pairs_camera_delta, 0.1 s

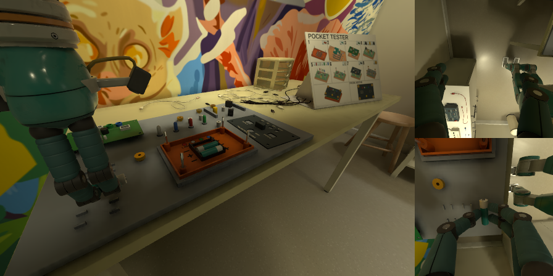R -136 54 192, 1 87 49, 52 41 -75, 9, tips 0 -12 145, 12 14 147, -12 15 147. L -557 -80 -219, 0 86 51, 86 -27 44, 126, tips 0 75 145, 12 -74 147, -12 -74 147. Base. Head -31 31. Camera 205, 0 -86 -51

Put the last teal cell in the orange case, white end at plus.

R: position x=+32 y=-33 z=+23 rotation rx=-4.0 ry=+1.3 rz=-2.1 grip=-9 thumb thumb_x=+0 thumb_y=+7 thumb_z=-3 index index_x=+0 index_y=-7 index_z=-3 middle middle_x=+0 middle_y=-5 middle_z=-2 | L: position x=+0 y=+0 z=+0 | base forward=+0 left=+0 turn_left=+0.0 | head pan=+0.1 tilt=+0.0
